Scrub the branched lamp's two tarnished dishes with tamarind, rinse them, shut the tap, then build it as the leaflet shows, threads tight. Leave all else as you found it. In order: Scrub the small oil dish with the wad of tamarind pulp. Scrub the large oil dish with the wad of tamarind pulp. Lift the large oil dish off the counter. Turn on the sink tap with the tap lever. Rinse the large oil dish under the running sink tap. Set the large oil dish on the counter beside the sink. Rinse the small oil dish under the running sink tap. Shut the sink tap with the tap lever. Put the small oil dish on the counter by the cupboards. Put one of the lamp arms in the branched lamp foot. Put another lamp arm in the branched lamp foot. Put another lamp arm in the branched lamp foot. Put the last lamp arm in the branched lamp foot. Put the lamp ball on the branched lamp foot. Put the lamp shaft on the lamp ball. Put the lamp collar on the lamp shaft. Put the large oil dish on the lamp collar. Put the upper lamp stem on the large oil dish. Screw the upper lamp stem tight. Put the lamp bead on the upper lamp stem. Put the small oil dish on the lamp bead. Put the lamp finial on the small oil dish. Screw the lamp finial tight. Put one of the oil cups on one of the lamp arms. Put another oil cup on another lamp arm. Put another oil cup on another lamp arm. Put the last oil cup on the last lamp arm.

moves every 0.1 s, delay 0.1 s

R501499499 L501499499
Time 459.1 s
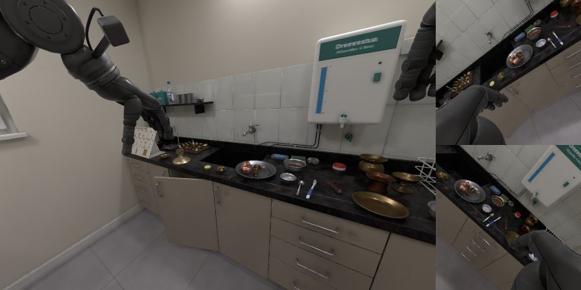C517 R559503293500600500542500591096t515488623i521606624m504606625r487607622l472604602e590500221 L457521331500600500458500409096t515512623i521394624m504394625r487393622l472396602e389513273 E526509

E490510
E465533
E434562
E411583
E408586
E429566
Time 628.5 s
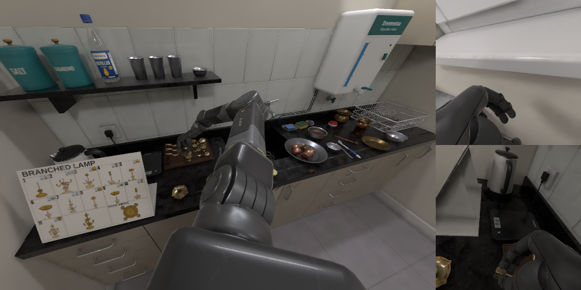C538 R453633399496594465401500512004t515537624i524556626m507556625r490542556l478542551e523553364 L395604085475596513547500589030t514476624i524431626m506431626r490460566l478461559e492530098 E423538

R517493492500479499500
R517493492500479500500
R517493491500479500500
R518493491500480500500
R518494491500480499500
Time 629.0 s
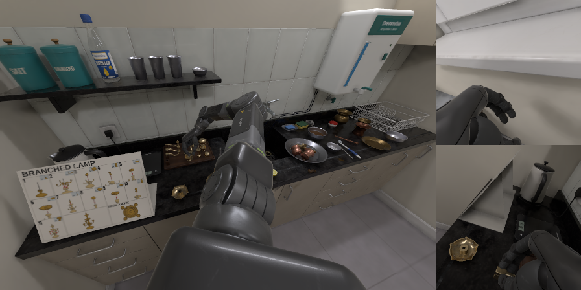C538 R462630395508594466403501478004t515537624i524556626m507556625r490542556l478542551e522554364 L395604085475596513547500589030t514476624i524431626m506431626r490460566l478461559e492530098 E423538

R518493491500480499500
R517493491501479500500
R517493491501479500500
R517493491500479500500
R518493491500480500500
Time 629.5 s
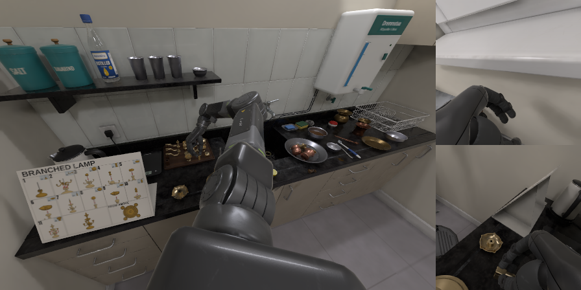C538 R472627391519594472416501446004t515537624i524556626m507556625r490542556l478542551e522553364 L395604085475596513547500589030t514476624i524431626m506431626r490460566l478461559e492530098 E423538

R518493491500480500500
R518493491500479500500
R518493491500479499500
R518493491500480500500
R518495490500481500500
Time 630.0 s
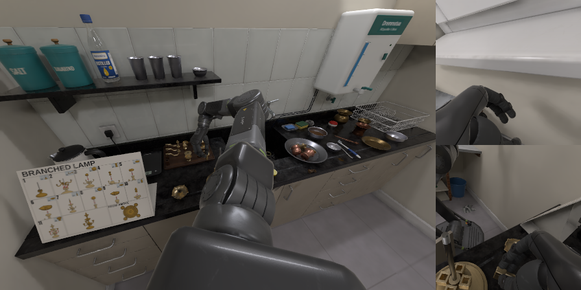C538 R482624387527594481439501421004t515537624i524556626m507556625r490542556l478542551e524551363 L395604085475596513546500589030t514476624i524431626m506431626r490460566l478461559e492530098 E423538

R519503489500484500500
R520512489500488499500
R519519490
R515519492500498500500
R508512495
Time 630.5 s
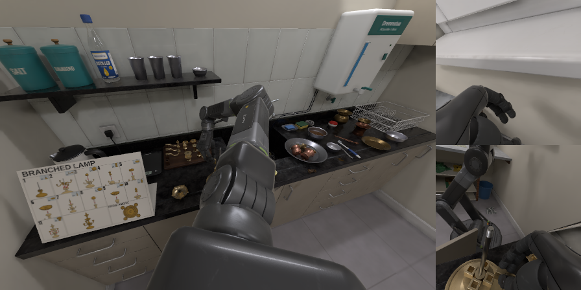C538 R491630383530594486454501411004t515537624i524556626m507556625r490542556l478542551e526548362 L395604085475596513547500589030t514476624i524431626m506431626r490460566l478461559e492530099 E423538

R502505498
hold
hold
hold
hold
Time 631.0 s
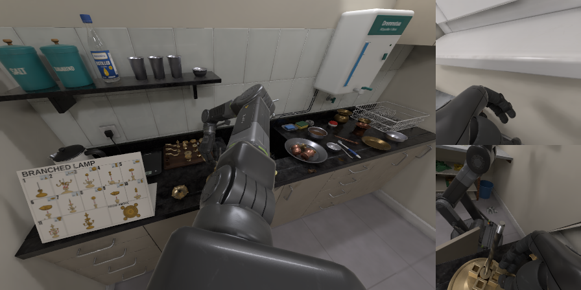C538 R492631382530594486454501411004t515537624i524556626m507556625r490542556l478542551e526548362 L395604085475596513547500589030t514476624i524431626m506431626r490460566l478461559e492530098 E423538

R498502500499499499500
R498504499
R497505499499499498500
R498504500t505525489i498488495r500501500
R498504500
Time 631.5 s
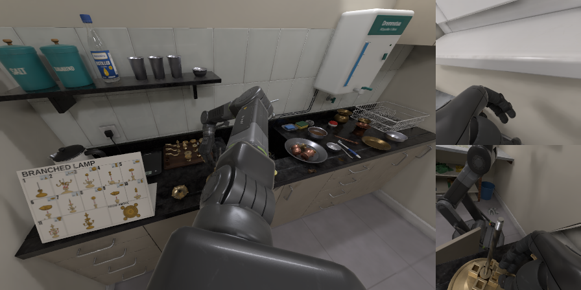C538 R492633382532594485455501411004t515537624i524556626m507556625r490542556l478542551e525550363 L395604085475596513547500589030t514476624i524431626m506431626r490460566l478461559e492530098 E423538

R499503500499500499500
R499502499
R499501499
R499501500
R499501500
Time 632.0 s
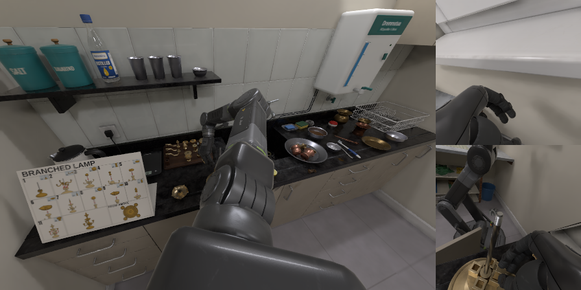C538 R492635382533593484455500411004t516537624i525556626m507556625r490543556l478542551e524551363 L395604085475596513547500589030t514476624i524431626m506431626r490460566l478461559e492530098 E423538

R499501500
R499502500
R499503500
R499504500
R499505500
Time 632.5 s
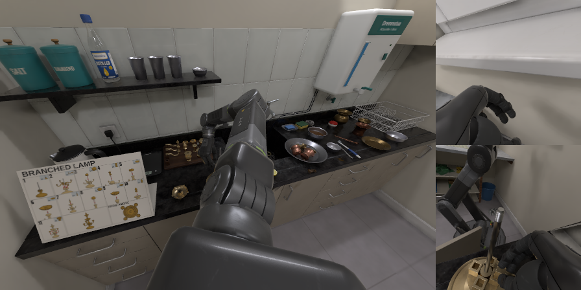C538 R492636382533593484455500411004t516537624i525556626m507556625r490543556l478542551e523552364 L395604085475596513547500589030t514476624i524431626m506431626r490460566l478461559e492530098 E423538

R499505500
R499505499
R499505499
R499505500
R499504500
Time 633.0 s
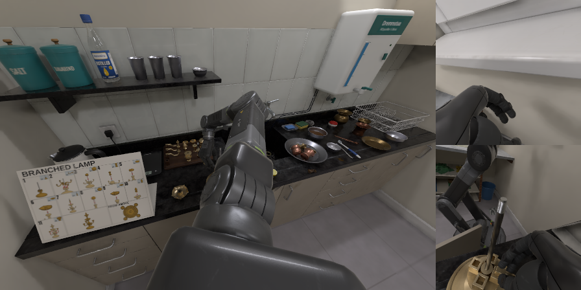C538 R492639382533593484455500411004t516537624i525556626m507556625r490543556l478542551e522554364 L395604085475596513547500589030t514476624i524431626m506431626r490460566l478461559e492530098 E423538

hold
R499499500
hold
hold
hold
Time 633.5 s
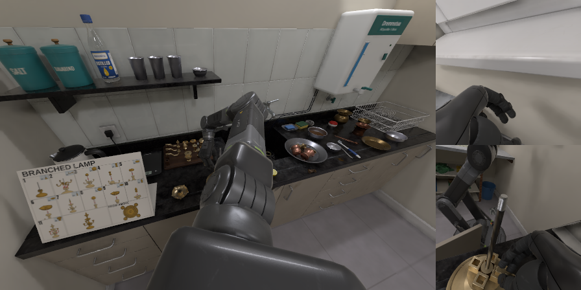C538 R492639382533593484455500411004t516538624i525557626m507556625r490543556l478542551e522554364 L395604085475596513547500589030t514476624i524431626m506431626r490460566l478461559e492530099 E423538

R499499499
hold
hold
R499501499501499500500
R499503499t503524490m498487493
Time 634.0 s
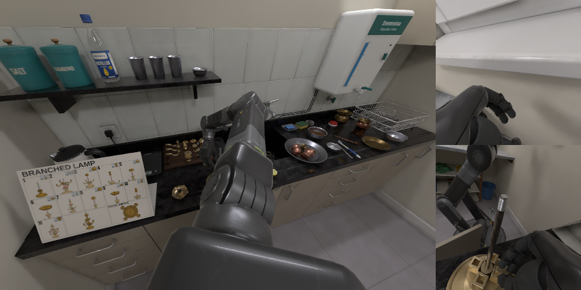C538 R492639382533593484455501411004t516537624i525557626m507556625r490543556l478542551e523554364 L395604085475596513547500589030t514476624i524431626m506431626r490460566l478461559e492530098 E423538

hold
hold
R499499500m500488494
hold
hold
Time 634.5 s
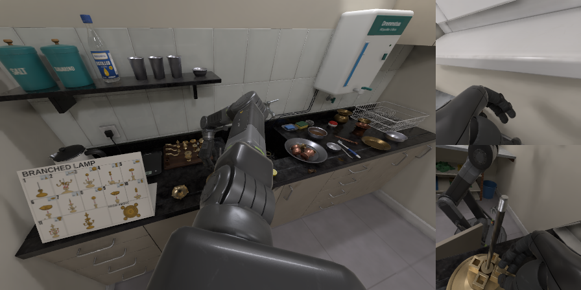C538 R492639382533593485456501410004t516537624i525557626m506556625r490543556l478542551e523554364 L395604085475596513547500589030t514476624i524431626m506431626r490460566l478461559e492530099 E423538

hold
hold
hold
R499500500t501514496i498493498m499493497
R499500500499501500500t500501500i500499500m500499500
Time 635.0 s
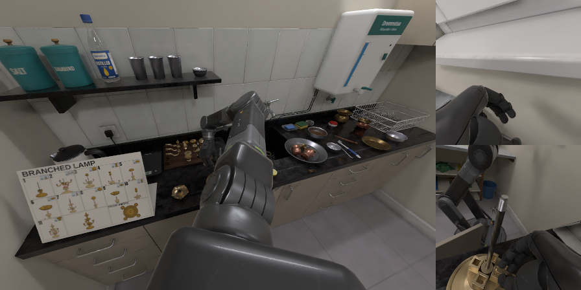C538 R492639382533593485456501410004t516537624i525557626m506556625r490543556l478542551e523554364 L395604085475596513547500589030t514476624i524431626m506431626r490460566l478461559e492530099 E423538

Rt500499500i500501500m500501500
Rt500499500i500501500m500501500
Rt500498499i500502499m500502499
Rt500498499i500503499m500503499
Rt500493500i500507500m500506500r500498502l500499502
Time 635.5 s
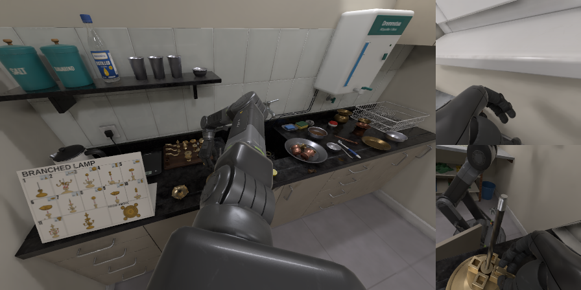C538 R492639382533593484455501411010t516534624i525559625m506559625r490543556l478542551e523554364 L395604085475596513547500589030t514476624i524431626m506431626r490460566l478461559e492530099 E423538

Rt500493500i499505500m500505500r500499504l500498505
Rt500495500r500497505l500499504
Rt499499500r500499506
Rl501499503
Rr500501503
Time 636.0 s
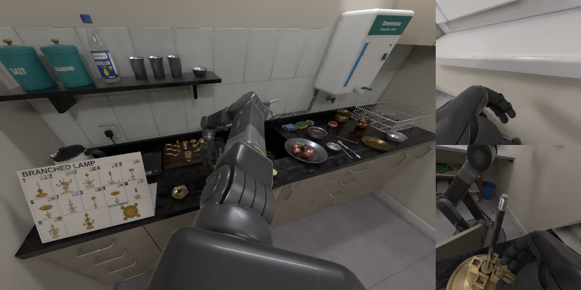C538 R492639382533593484455501411021t515528624i524564625m506564625r490540563l478540556e522554364 L395604085475596513546500589030t514476624i524431626m506431626r490460566l478461559e492530099 E423538

Rt500501500r500500502l501499503
Rr500500502
Rl500500502
R499498500
R498488500
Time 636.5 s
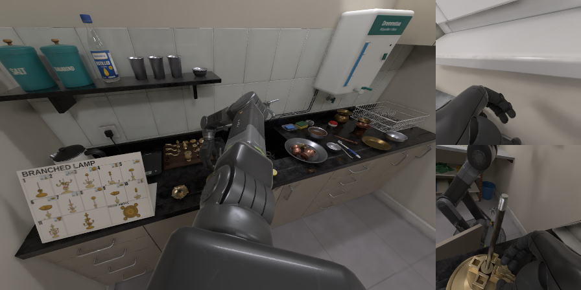C538 R492639382533593484455501411020t515529624i524564625m506564625r490540566l479539559e522554364 L395604085475596513547500589030t514476624i524431626m506431626r490460566l478461559e492530099 E423538

R496475501
R487466506500502500500
R478466512500505500500
R473478515500511500500
R476494515500517499500
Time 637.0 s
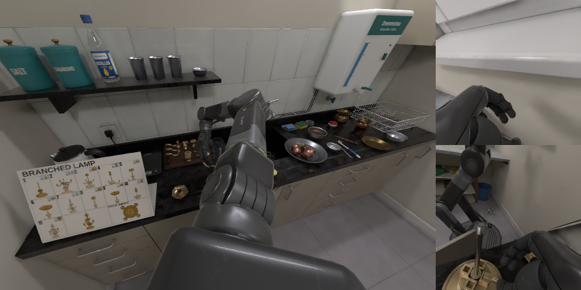C538 R485626386531593482449501414020t515529624i524564625m506564625r490540566l478539560e523553364 L395604085475596513546500589030t514476624i524431626m506431626r490460566l478461559e492530099 E423538

R478504513499520499500
R479506513499521499500
R479505513500521500500
R479505513500521500500
R479504513500520500500
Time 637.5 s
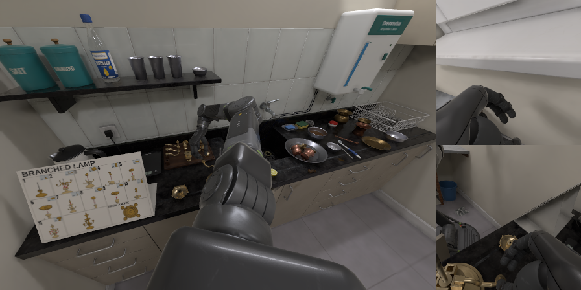C538 R475629391524593471423501437020t515529624i524564625m506564625r490540566l478539560e519558365 L395604085475596513547500589030t514476624i524431626m506431626r490460566l478461559e492530098 E423538

R478505513500520500500
R479505513500521500500
R479505513500521500500
R480505513500521500500
R479504513500520500500
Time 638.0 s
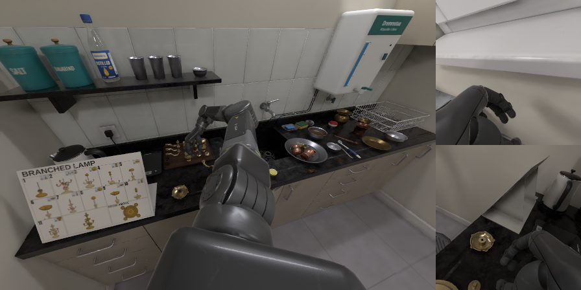C538 R464631397513592464406500467020t515529624i524564625m506564625r490540566l478539560e516562365 L395604085475596513547500589030t514476624i524431626m506431626r490460566l478461559e492530098 E423538

R479504512500521500500
R479504512500521500500
R480505512500521500500
R479505512499520500500
R479505512499520500500
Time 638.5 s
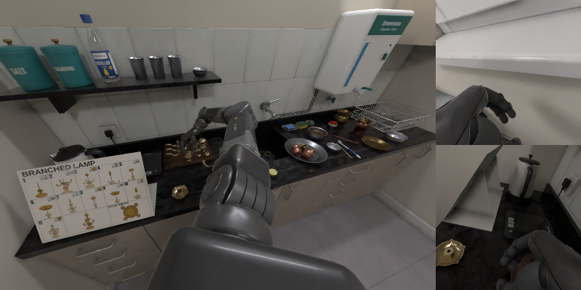C538 R454634403500592461400501501020t515529624i524564625m506564625r490540566l478539560e516562365 L395604085475596513547500589030t514476624i524431626m506431626r490460566l478461559e492530099 E423538

R478505512500521500500
R479505512500521500500
R480505512500521500500
R480504512500521501500
R479504511500521501500
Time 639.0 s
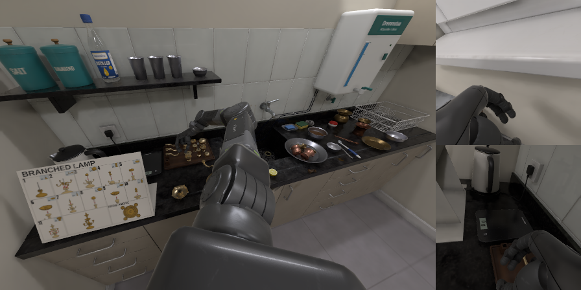C538 R444636409486592462406501535020t515529624i524564625m506564625r490540566l478539560e516563365 L395604085475596513547500589030t514476624i524431626m506431626r490460566l478461559e492530098 E423538

R479504512500521500500
R478505511500520500500
R478505511500520501500
R479505511500521501500
R480505511500521500500
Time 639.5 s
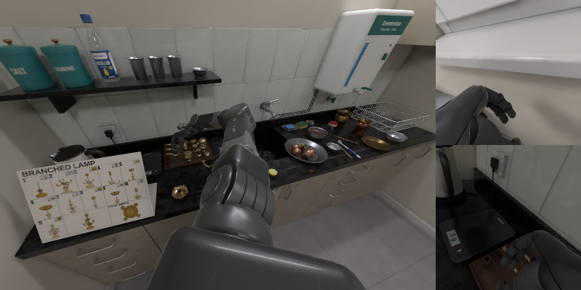C538 R434639415473591468424500565020t515529624i524564625m506564625r490540566l478539560e515564365 L395604085475596513546500589030t514476624i524431626m506431626r490460566l478461559e492530098 E423538

R479505511500521500500
R478505511500521500500
R478505511500521500500
R479505511500521501500
R480504511500520501500
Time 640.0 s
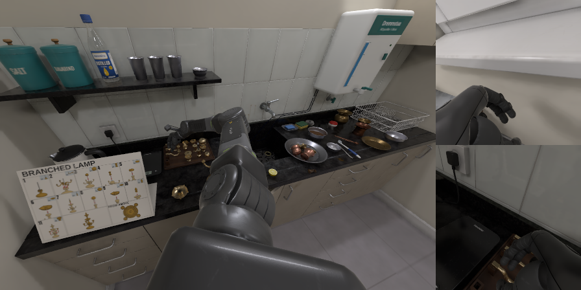C538 R423642421464591479451500587020t515529624i524564625m506564625r490540566l478539560e509568365 L395604085475596513546500589030t514476624i524431626m506431626r490460566l478461559e492530099 E423538

R483503509500517500500
R486502507501513500500
R493502504501508500500
R497501502
hold
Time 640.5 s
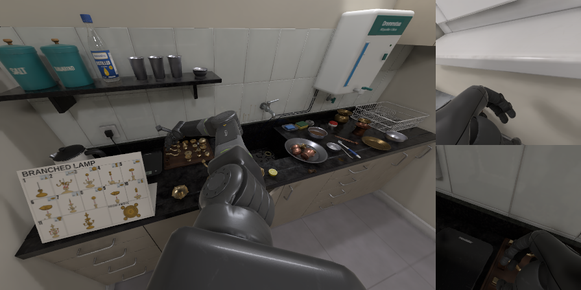C538 R418643424460591487468500595020t515529624i524564625m506564625r490540566l478539560e505570365 L395604085475596513547500589030t514476624i524431626m506431626r490460566l478461559e492530099 E423538

hold
R499499500
R499503499
R499511499499502500500
R499519498499503500500
